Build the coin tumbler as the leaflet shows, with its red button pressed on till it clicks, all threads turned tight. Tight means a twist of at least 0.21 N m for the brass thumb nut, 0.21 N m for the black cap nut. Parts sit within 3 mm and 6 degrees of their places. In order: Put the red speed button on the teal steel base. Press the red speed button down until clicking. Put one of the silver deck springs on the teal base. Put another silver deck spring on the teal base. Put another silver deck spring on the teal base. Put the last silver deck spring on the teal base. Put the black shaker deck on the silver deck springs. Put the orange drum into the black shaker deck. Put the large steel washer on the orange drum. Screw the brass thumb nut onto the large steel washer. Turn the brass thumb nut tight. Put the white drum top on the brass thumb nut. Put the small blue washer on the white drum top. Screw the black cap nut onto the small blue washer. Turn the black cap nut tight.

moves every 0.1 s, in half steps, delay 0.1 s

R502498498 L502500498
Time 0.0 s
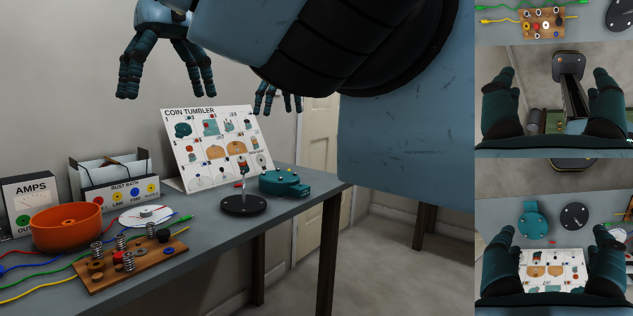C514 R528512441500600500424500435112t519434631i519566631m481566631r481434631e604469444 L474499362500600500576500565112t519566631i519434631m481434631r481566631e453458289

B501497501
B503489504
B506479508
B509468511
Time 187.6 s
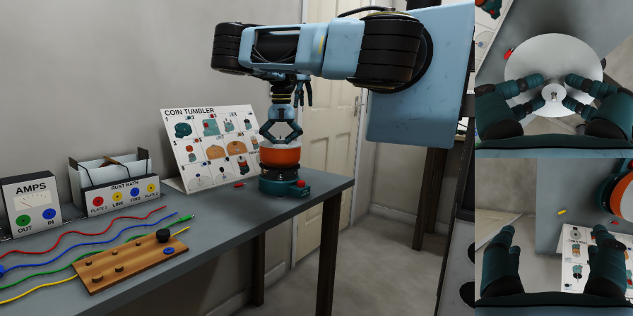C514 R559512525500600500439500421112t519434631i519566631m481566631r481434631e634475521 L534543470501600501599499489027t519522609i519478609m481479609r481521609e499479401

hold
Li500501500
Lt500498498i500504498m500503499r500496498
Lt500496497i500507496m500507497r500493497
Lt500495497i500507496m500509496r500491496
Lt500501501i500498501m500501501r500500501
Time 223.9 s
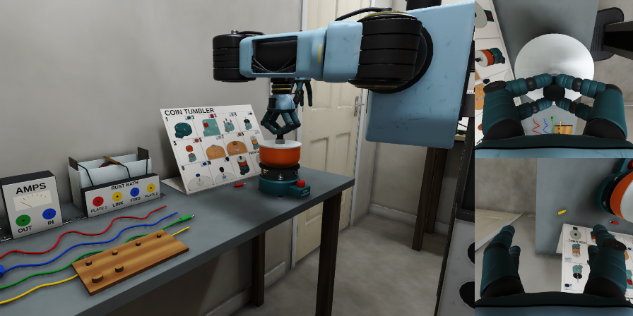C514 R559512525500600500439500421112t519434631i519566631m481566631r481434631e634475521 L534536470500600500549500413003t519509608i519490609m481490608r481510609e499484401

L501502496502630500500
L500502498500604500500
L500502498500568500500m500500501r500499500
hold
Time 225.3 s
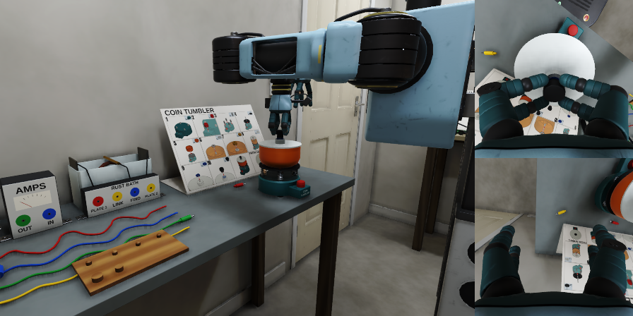C514 R559512525500600500439500421112t519434631i519566631m481566631r481434631e634475521 L534536470500600500472500404017t519517609i519483609m481484609r481516609e499484401

L501498496500388500500
L501500496500364500500
L500500498500354500500
L500498498500350500500
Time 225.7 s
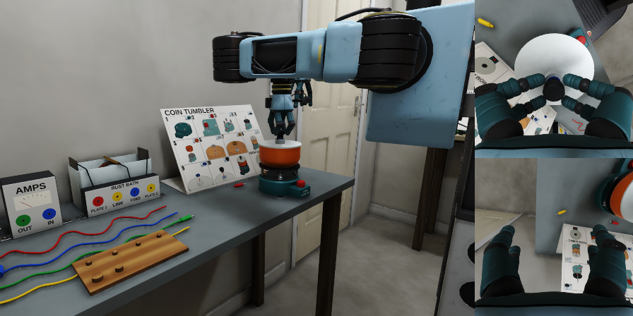C514 R559512525500600500439500421112t519434631i519566631m481566631r481434631e634475521 L534536470500600500530500405021t519519609i519481609m481481609r481519609e499484401

L498498498500350500500
L499498496500350500500
L501500496500350500500
L501500496500350500500
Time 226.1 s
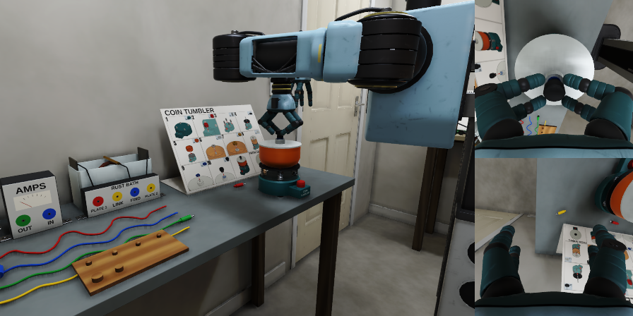C514 R559512525500600500439500421112t519434631i519566631m481566631r481434631e634475521 L534536470500600500591500460021t519519609i519481609m481481609r481519609e499483401

L501500496500350500500
L501500496500350500500
L501498496500350500500
L500498498500350500500
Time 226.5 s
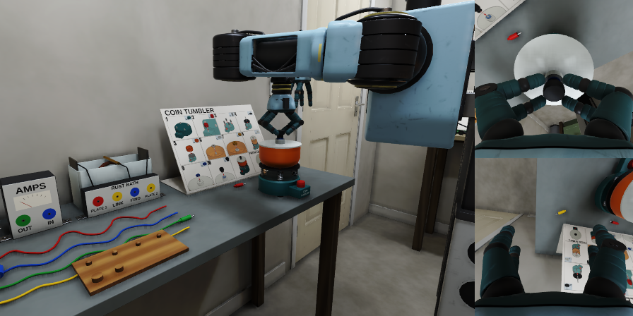C514 R559512525500600500439500421112t519434631i519566631m481566631r481434631e634475521 L534536470500600500591500542021t519519609i519481609m481481609r481519609e499483401

L500498498500350500500
L500500498500350500500
L501500496500350500500
L499500496500350500500e500492500
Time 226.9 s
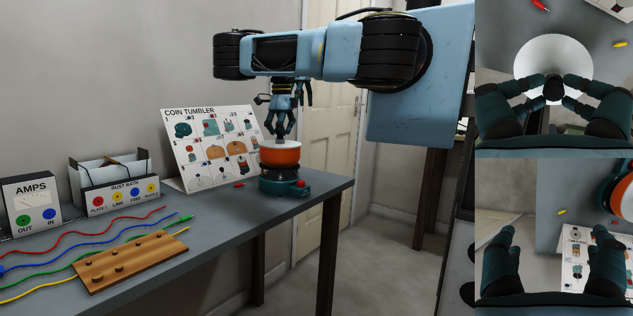C514 R559512525500600500439500421112t519434631i519566631m481566631r481434631e634475521 L534536470500600500529500596021t519519609i519481609m481481609r481519609e499483401

L499498496500350500500
L500498498500350500500
L500498498500350500500
L500498498500350500500
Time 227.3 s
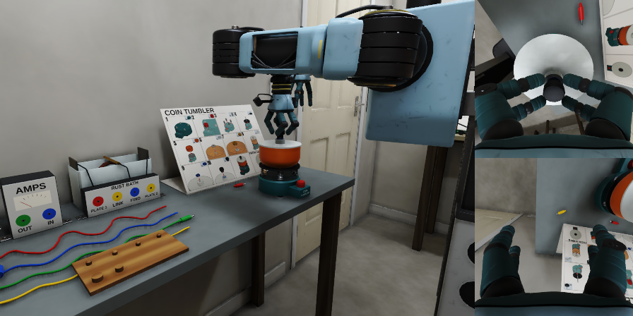C514 R559512525500600500439500421112t519434631i519566631m481566631r481434631e634474521 L534536470500600500448500585021t519519609i519481609m481481609r481519609e499481401

L501500496500350500500
L501500496500350500500
L501500496500350498500
L500498498500350498500
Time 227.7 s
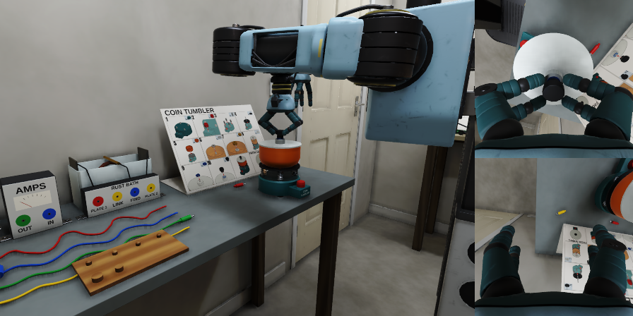C514 R559512525500600500439500421112t519434631i519566631m481566631r481434631e634474521 L534536470500600500402500518021t519519609i519481609m481481609r481519609e499480401

L500498498500362498500
L500498498500382500500
L501498496500414500500
L501498496500450500500
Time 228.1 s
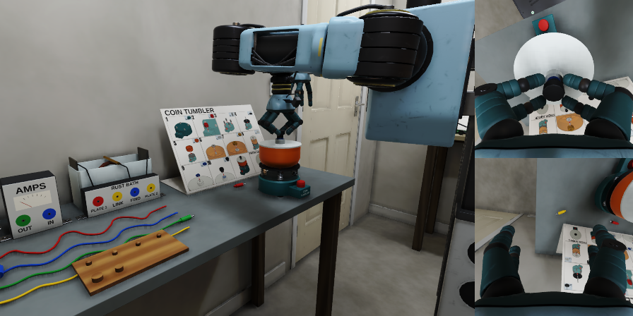C514 R559512525500600500439500421112t519434631i519566631m481566631r481434631e634474521 L534536470500600500416500446021t519519609i519481609m481481609r481519609e499480401

hold
hold
hold
L500500498
